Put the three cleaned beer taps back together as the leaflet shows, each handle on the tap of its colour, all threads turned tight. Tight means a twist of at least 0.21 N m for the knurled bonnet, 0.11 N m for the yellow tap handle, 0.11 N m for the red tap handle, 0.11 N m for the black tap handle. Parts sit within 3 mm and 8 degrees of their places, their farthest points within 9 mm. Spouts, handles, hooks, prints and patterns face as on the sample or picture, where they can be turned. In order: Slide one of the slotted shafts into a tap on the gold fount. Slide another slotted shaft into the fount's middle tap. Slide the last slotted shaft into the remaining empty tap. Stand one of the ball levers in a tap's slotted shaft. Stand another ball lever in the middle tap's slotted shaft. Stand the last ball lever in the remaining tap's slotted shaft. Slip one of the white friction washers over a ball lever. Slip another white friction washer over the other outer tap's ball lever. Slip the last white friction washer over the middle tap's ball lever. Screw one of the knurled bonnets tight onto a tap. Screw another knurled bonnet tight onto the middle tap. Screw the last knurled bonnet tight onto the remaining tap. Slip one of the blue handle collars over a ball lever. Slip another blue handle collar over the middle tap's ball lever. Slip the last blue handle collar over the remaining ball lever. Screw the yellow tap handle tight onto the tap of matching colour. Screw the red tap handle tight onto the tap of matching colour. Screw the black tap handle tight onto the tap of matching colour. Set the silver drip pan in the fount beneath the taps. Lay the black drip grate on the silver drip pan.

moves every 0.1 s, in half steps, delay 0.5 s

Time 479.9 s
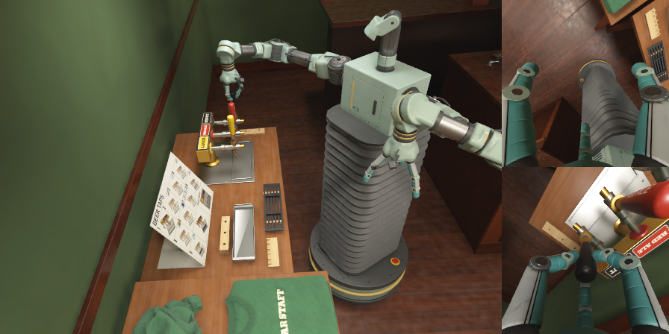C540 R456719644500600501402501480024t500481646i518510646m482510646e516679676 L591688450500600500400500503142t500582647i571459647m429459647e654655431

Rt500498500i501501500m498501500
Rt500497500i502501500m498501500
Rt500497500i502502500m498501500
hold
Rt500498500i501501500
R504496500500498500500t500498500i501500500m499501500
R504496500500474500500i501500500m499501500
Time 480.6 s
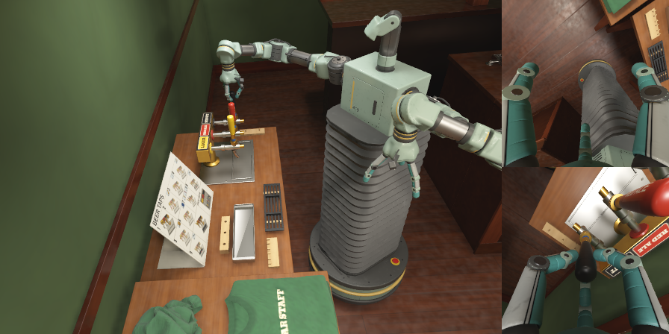C540 R456719644500600501402500481028t500479646i520511646m481511646e516679676 L591688450500600500400500503142t500582647i571459647m429459647e654655431

R504498500500442500500m499501500
R502498500500406500500t500499500i501501500
R502498500500380498500
R502496500498366498500
R504496500498360498500
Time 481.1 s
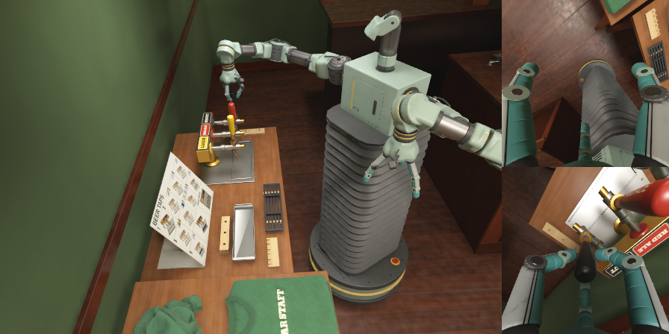C540 R456719644500600501402500480033t500475646i521512646m479512646e516679676 L591688450500600500400500503142t500582647i571459647m429459647e654655431

R504498500498356498500
R504498500500356500500
R502498500500354500500
R502496500500354500500
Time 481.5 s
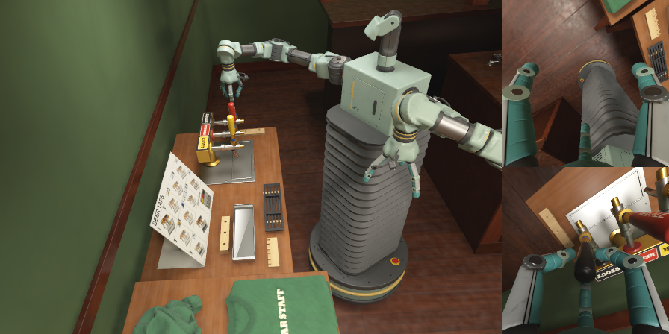C540 R456719644500600501419501442035t500474646i522513646m478513646e516678676 L591688450500600500400500503142t500582647i571459647m429459647e654655431

R502496500500354498500
R502496500500356498500
R504498500500356498500
R504498500500356498500
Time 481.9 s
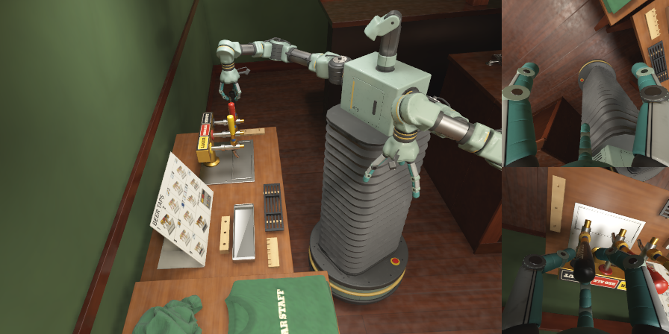C540 R456719644501600500484500401036t500474646i522513646m478513646e516677676 L591688450500600500400500503142t500582647i571459647m429459647e654655431

R504496500500354498500
R502496500500354498500
R502496500498354500500
R502498500498354498500
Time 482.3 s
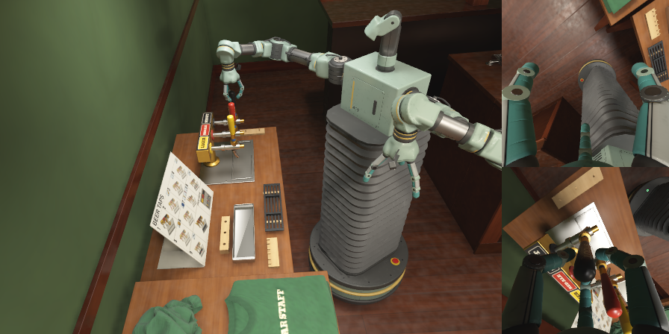C540 R456719644501600501561500421036t500474646i522513646m478513646e516676676 L591688450500600500400500503142t500582647i571459647m429459647e654655431

R504498500498356498500
R504496500500356498500
R504496500500356500500
R502496500500354500500
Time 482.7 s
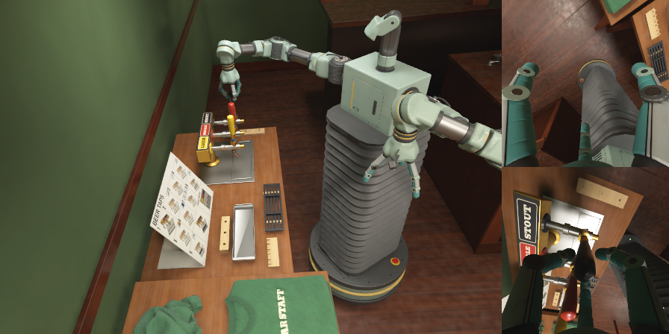C540 R456719644501600502599499489036t500474646i522513646m478513646e516676676 L591688450500600500400500503142t500582647i571459647m429459647e654655431

R502498500500354498500e500488500 Le494500500
R502496500500354498500
R502496500498356498500
R502496500498358498500
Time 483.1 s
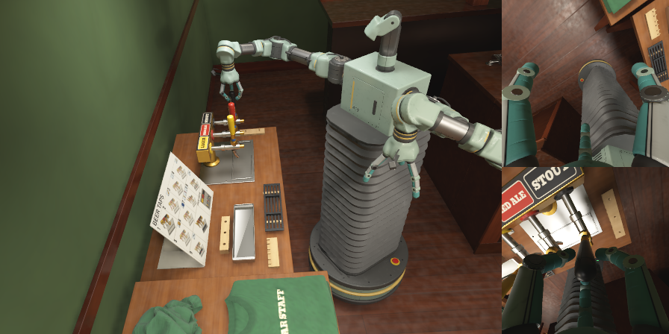C540 R456719644501600502569498572036t500474646i522513646m478513646e517675676 L591688450500600500400500503142t500582647i571459647m429459647e654655431

R504498500500372498500
R504498500500392498500
R504496500500426500500
hold
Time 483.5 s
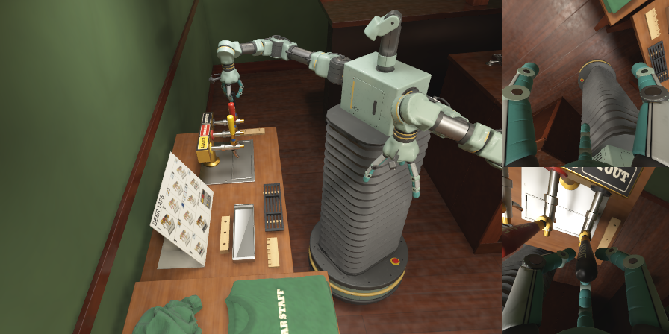C540 R456719644500600502506498600036t500474646i522513646m478513646e517674677 L591688450500600500400500503142t500582647i571459647m429459647e654655431

hold
R502498500500494500500t500502500i498499500m502499500
Rt500504500i496498500m504498500
Rt500504500
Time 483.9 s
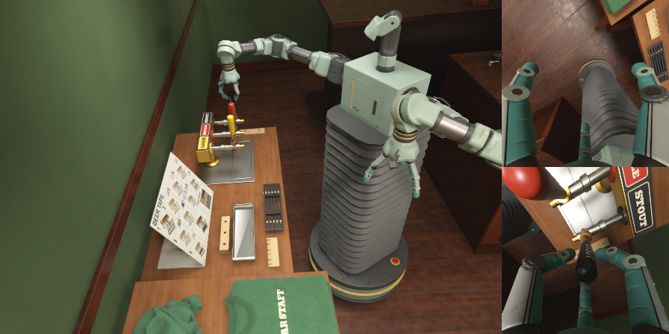C540 R456719644500600501433499574036t500474646i522513646m478513646e517673677 L591688450500600500400500503142t500582647i571459647m429459647e654655431

Rt500504500i496498500m504498500
Rt500504500i496498500m504497500
Rt500504500i501500500m499500500
Rt500501500i498499499m502499499
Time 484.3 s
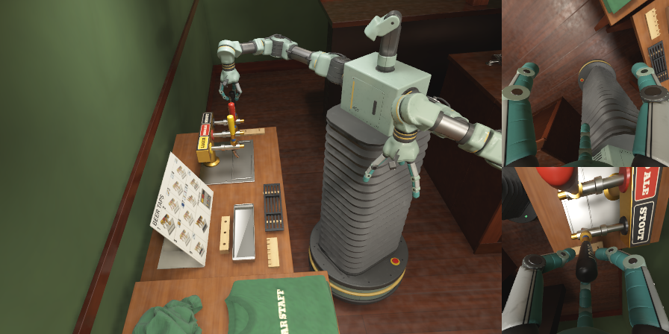C540 R456719644500600501425499566035t500474646i522513646m478513646e517673677 L591688450500600500400500503142t500582647i571459647m429459647e654655431

Rt500505498i491495496m509495496
Rt500509495i485491492m516491492
Rt500512494i483490491m518490491
R504496500500502500500m517491491
R504496500500526500500
R504496500500558502500
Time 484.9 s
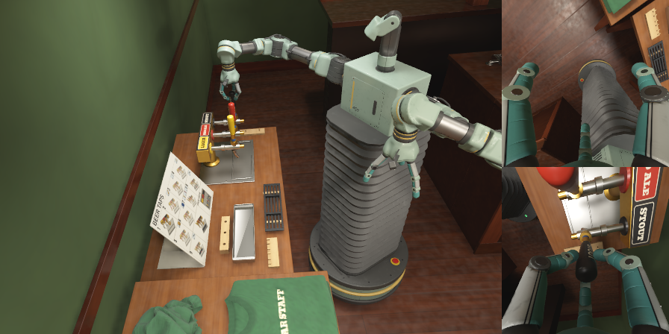C540 R456719644500600501424499565026t500480647i519511646m482511647e517673677 L591688450500600500400500503142t500582647i571459647m429459647e654655431

R502496500500594502500m516491492
R502496500500620502500
R502496500500636502500
R502496500500642502500
R504496500500644502500
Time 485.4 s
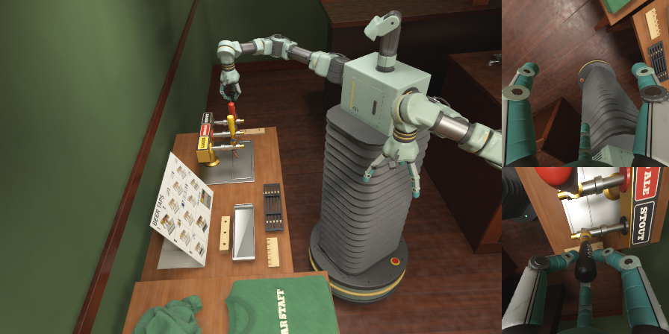C540 R456719644500600501426499567024t500481646i518510646m483510646e517673677 L591688450500600500400500503142t500582647i571459647m429459647e654655431

R504496500500646502500i483493492m515491492
R504496500500646502500
R504496500502646502500
R504496500502646502500
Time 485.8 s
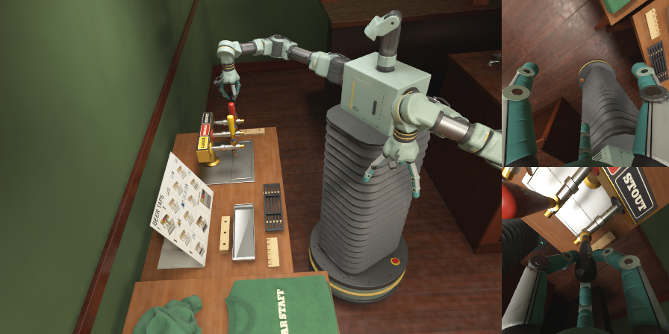C540 R456719644500600501476499597024t500481646i518510646m483510646e517674677 L591688450500600500400500503142t500582647i571459647m429459647e654655431

R502496500500646502500
R502496500500646502500
R502496500500646502500
R504496500500646502500
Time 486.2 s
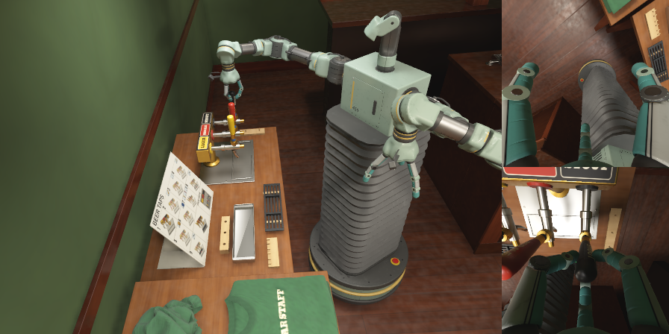C540 R456719644500600501554499584024t500481646i518510646m483510646e517675677 L591688450500600500400500503142t500582647i571459647m429459647e654655431

R504496500500646502500
R504496500500644502500e496500494
R504496500500644500500
R504496500500646500500
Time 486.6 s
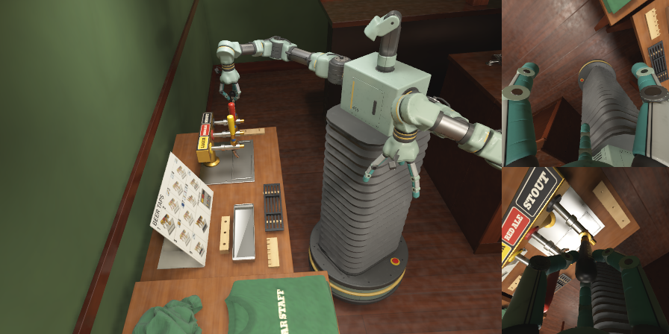C540 R456719644501600501598499519024t500481646i518510646m483510646e517675677 L591688450500600500400500503142t500582647i571459647m429459647e654655431

R504496500500646500500
R502496498502646502500
R502496498502646502500
R504496498502646502500
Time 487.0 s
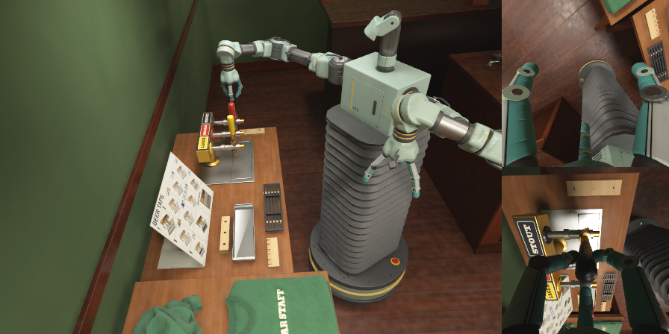C540 R456719644500600501575500434024t500481646i518510646m483510646e517676677 L591688450500600500400500503142t500582647i571459647m429459647e654655431

R504496500500646502500
R504496500500644502500
R504496500500642502500
R504496500500630502500
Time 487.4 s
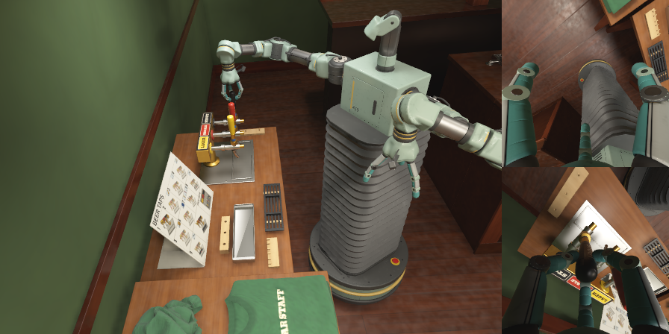C540 R456719644501600500514500401024t500481646i518510646m483510646e517677677 L591688450500600500400500503142t500582647i571459647m429459647e654655431

R502496500500612502500
R504496498500576500500
R504496498500542500500
hold
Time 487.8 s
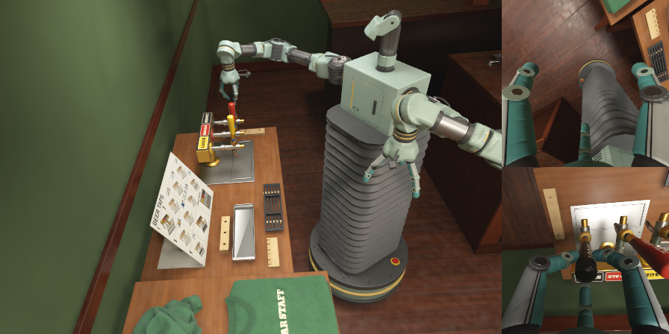C540 R456719644500600501430500428024t500481646i518510646m483510646e516678676 L591688450500600500400500503142t500582647i571459647m429459647e654655431

hold
hold
hold
Rt500507497i489496496m510495496
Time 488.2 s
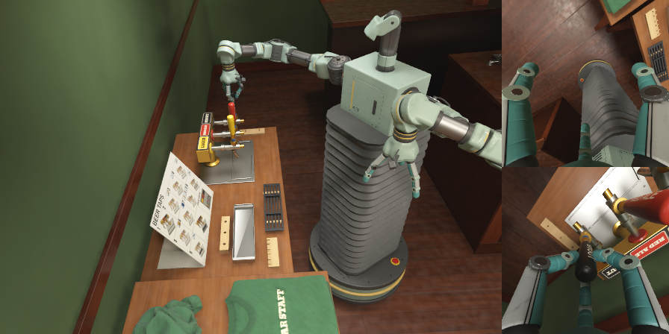C540 R456720644500600501403500475024t500481646i518510646m483510646e516679676 L591688450500600500400500503142t500582647i571459647m429459647e654655431

R502496500t500501499i498499499m502499499
Rt500499500i501501500m499500500
Rt500498500i502501500m498501500
Rt500497500i503502500m497502500
Rt500497500
Ri501501500m497501500
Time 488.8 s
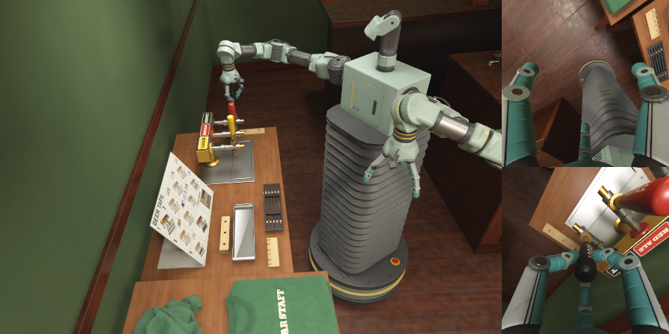C540 R456719644500600501402500483024t500481646i518510646m483510646e516679676 L591688450500600500400500503142t500582647i571459647m429459647e654655431

Rt500498500m498501500
R504498500500488500500
R504498500500458500500i501500500
R504496500500424500500t500499500
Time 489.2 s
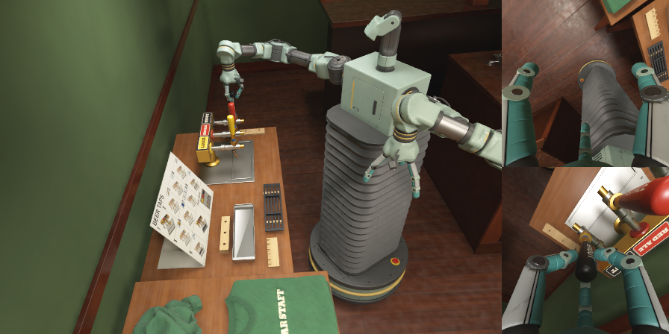C540 R456719644500600501402500483029t500478646i521511646m481511647e516679676 L591688450500600500400500503142t500582647i571459647m429459647e654655431

R502496500500392500500i501501500
R502496500500372498500
R502498500500362498500
R504498500500358498500
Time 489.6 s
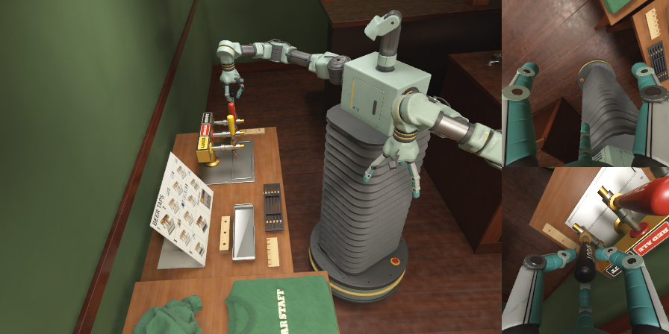C540 R456719644500600501402500481034t500475646i522512647m478513647e516679676 L591688450500600500400500503142t500582647i571459647m429459647e654655431

R504498500500356498500
R504496500500356498500
R502496500500354498500
R502496500500354498500
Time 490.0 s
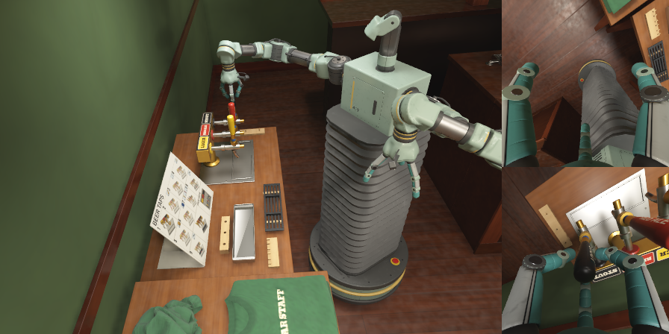C540 R456719644500600501423500436035t500474646i523513647m478513647e516678676 L591688450500600500400500503142t500582647i571459647m429459647e654655431

R502498500500354498500
R504498500500356498500
R504498500500356500500
R504496500498356500500e500488500 Le494500500
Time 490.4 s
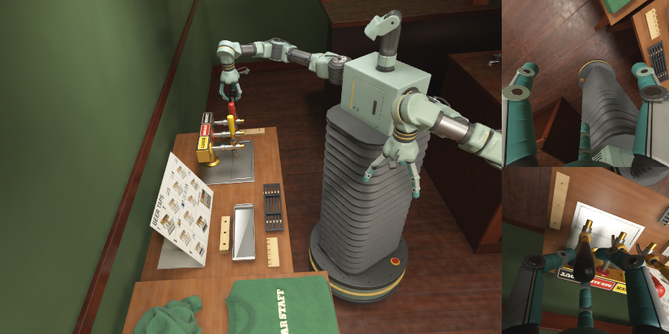C540 R456719644500600501492501400036t500474646i523513647m478513647e516678676 L591688450500600500400500503142t500582647i571459647m429459647e654655431

R502496500498354498500
R502496500500356498500
R502496500500356498500
R502498500500356500500
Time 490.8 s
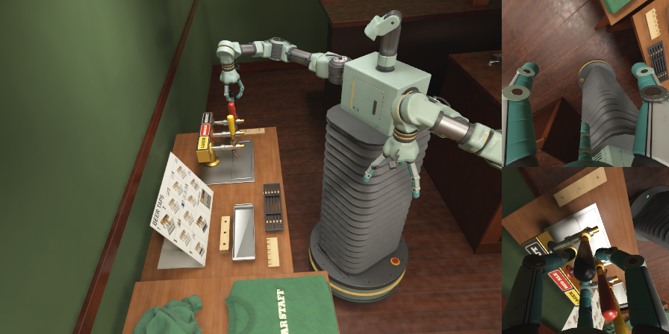C540 R456719644501600501574500433036t500474646i523513647m478513647e516677676 L591688450500600500400500503142t500582647i571459647m429459647e654655431

R502496500500354500500
R504498502500354500500
R504496500500354498500
R504496500500356498500
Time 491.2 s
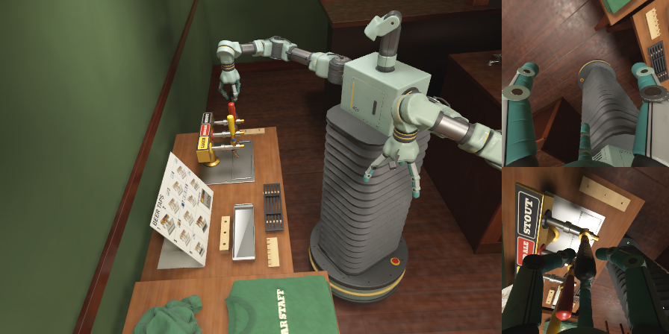C540 R456719644501600501600499497036t500474646i523513647m478513647e517675677 L591688450500600500400500503142t500582647i571459647m429459647e654655431

R502496500500356498500
R502496500500356498500
R502498500500356498500
R504498500500364498500
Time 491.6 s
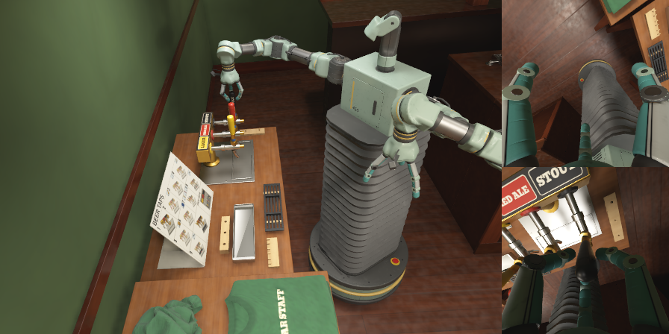C540 R456719644500600501571499571036t500474646i523513647m478513647e517675677 L591688450500600500400500503142t500582647i571459647m429459647e654655431

R504498500500382500500
R504496500500410500500
R502496500500444500500
R502496500
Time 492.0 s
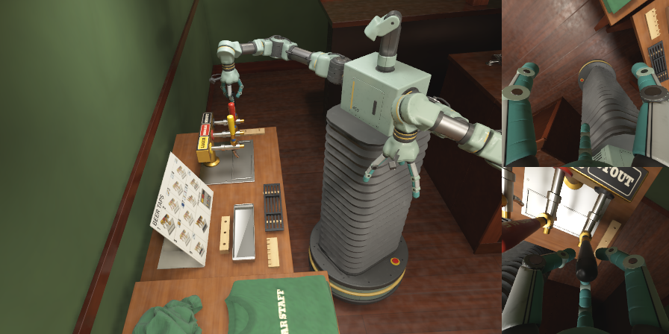C540 R456719644500600501498499600036t500474646i523513647m478513647e517674677 L591688450500600500400500503142t500582647i571459647m429459647e654655431

hold
Rt500504500i496497500m504497500
hold
Rt500504500i496497500m505498500
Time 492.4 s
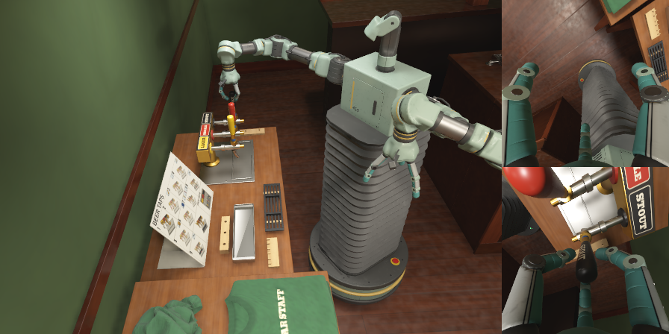C540 R456719644499600501432499573036t500474646i523513647m478513647e517674677 L591688450500600500400500503142t500582647i571459647m429459647e654655431

Rt500504501i495498500m505498500
Rt500504501i498499500m501500500
Rt500501500i498499499m502499499
Rt500505497i491495496m509495496
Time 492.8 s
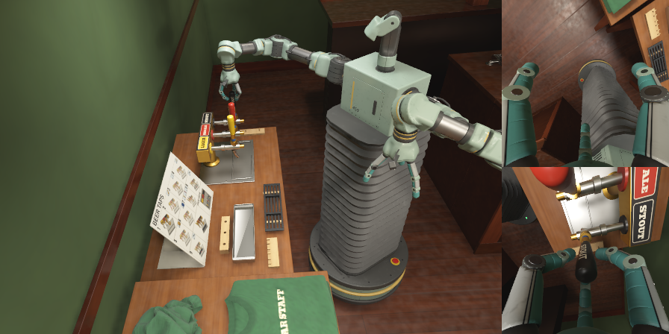C540 R456719644500600501427499568034t500475646i522513647m478512647e517674677 L591688450500600500400500503142t500582647i571459647m429459647e654655431

Rt500509495i485491492m516491492
R502498500500512500500t500512494i482490491m518490490
R504498500500542500500i483491491
R504496500500576500500m516491491
R504496500500608502500
R502496500500630502500
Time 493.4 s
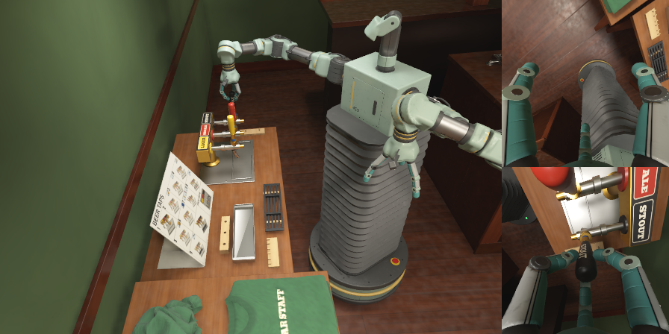C540 R456719644500600501427499568026t500480647i519511647m482510647e517674677 L591688450500600500400500503142t500582647i571459647m429459647e654655431

R502496500500640502500
R502496500500644502500
R504496500500646502500e498500496
R504496500500646502500
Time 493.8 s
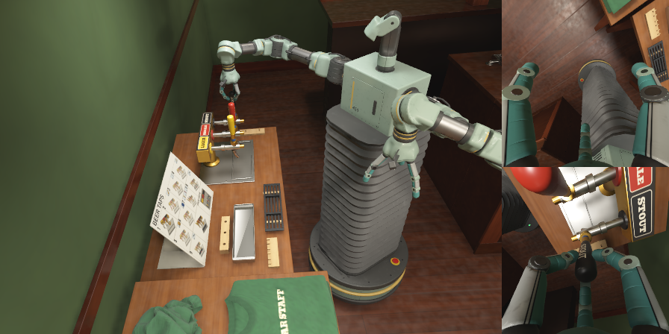C540 R456720644500600501440499580023t500481646i518510646m483510646e517674677 L591688450500600500400500503142t500582647i571459647m429459647e654655431

R504496500500646502500
R504496500500646502500
R504496500500648502500
R504496500500648502500
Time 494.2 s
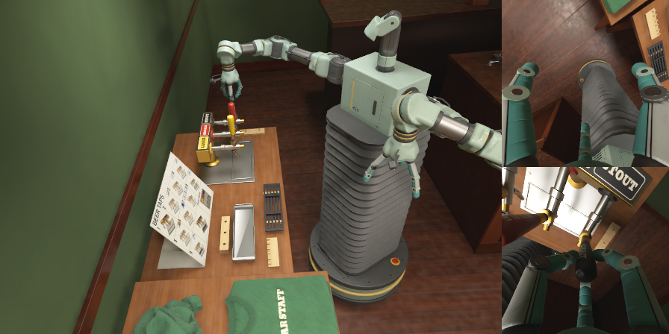C540 R456720644500600501510499600023t500480646i518510646m483510646e517675677 L591688450500600500400500503142t500582647i571459647m429459647e654655431

R502496500500648502500
R502496500500646502500
R502496500500646502500
R504496500500646502500
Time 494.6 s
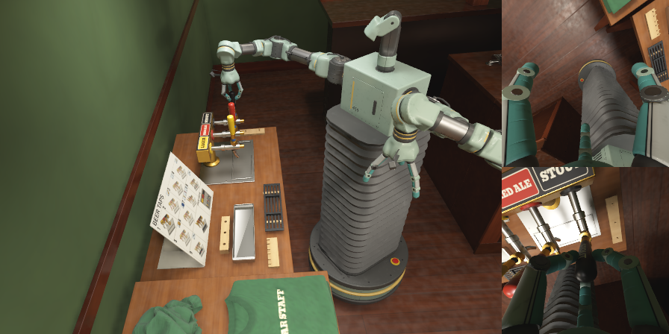C540 R456720644500600501585499553023t500480646i518510646m483510646e517675677 L591688450500600500400500503142t500582647i571459647m429459647e654655431

R504496500500646502500
R504496500500646500500e496502494
R504496500500646500500
R504496498500642500500
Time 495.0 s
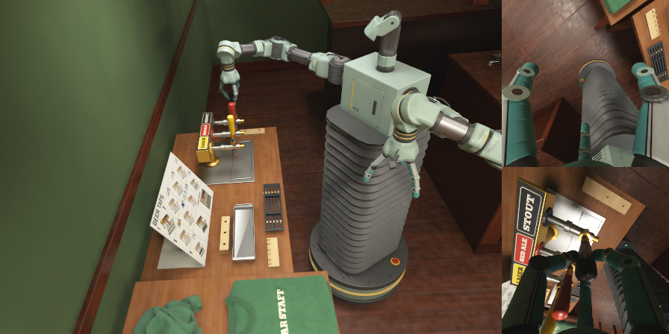C540 R456720644500600501599500484023t500480646i518510646m483510646e517676677 L591688450500600500400500503142t500582647i571459647m429459647e654655431

R504496498500634502500
R504496498500618502500
R502496500500594502500
R502496500500574500500
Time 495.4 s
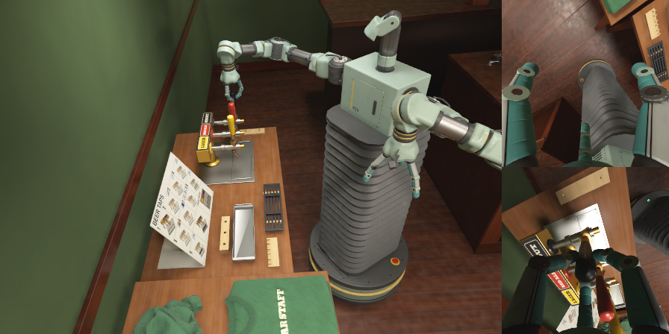C540 R456720644500600501556501417023t500480646i518510646m483510646e517677677 L591688450500600500400500503142t500582647i571459647m429459647e654655431

R502496500500562500500
R504496500500558500500
R504496500500556500500
R504496500500554502500i482493491m515491492
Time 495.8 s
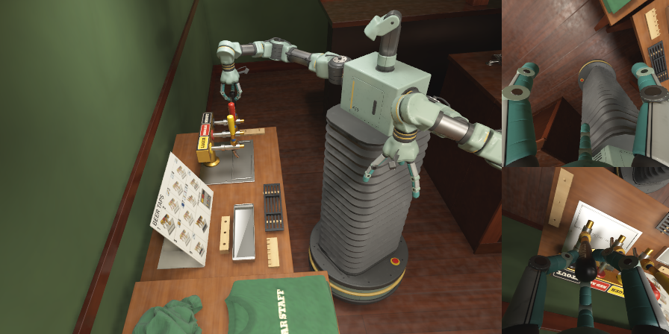C540 R456720644500600500477501403023t500480646i518510646m483510646e517677677 L591688450500600500400500503142t500582647i571459647m429459647e654655430

R504496500500554502500
R504496500500554502500
R502496500500556500500
R502496498500556500500
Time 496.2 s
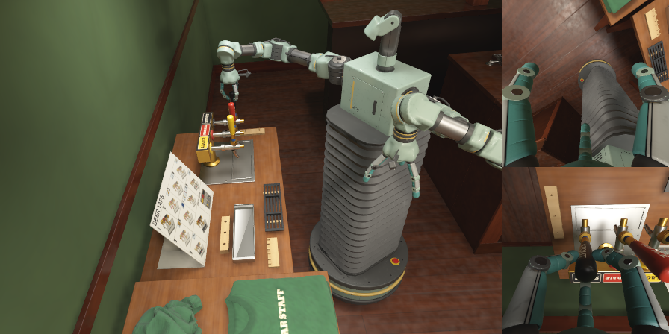C540 R456720644500600500447501415023t500480646i518510646m483510646e516678676 L591688450500600500400500503142t500582647i571459647m429459647e654655430

R502496498500556500500
R504496500500554500500i481495491m513488492
R504496500500554500500e496498498
R504496500500548500500
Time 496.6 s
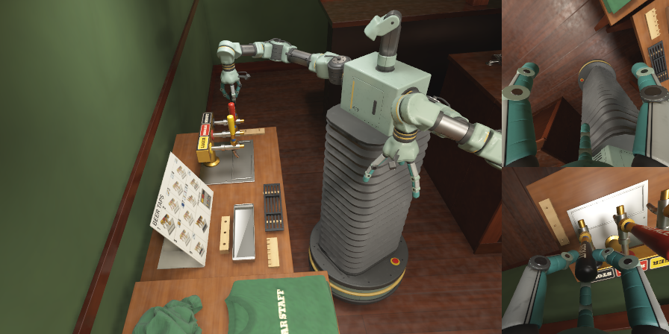C540 R456720644500600500424500435023t500481646i518509646m484510646e517678677 L591688450500600500400500503142t500582647i571459647m429459647e654655430

R504496500500534502500i479497491m512486492
hold
Ri479499491m511484492
R504496500500498500500
